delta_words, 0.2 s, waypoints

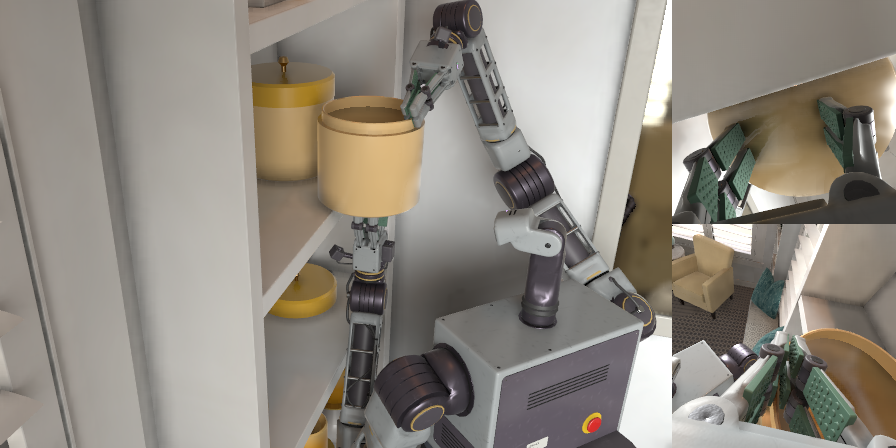R 140 345 1191, -42 57 -71, -87 -1 50, 3. L 75 550 1264, 1 -100 0, -31 0 -95, 80. Camera 2172, 0 43 90, 100 0 0

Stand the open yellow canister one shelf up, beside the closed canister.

R down 1 away 1 tipaway 0 close 3 L left 1 tipaway 0 close 1
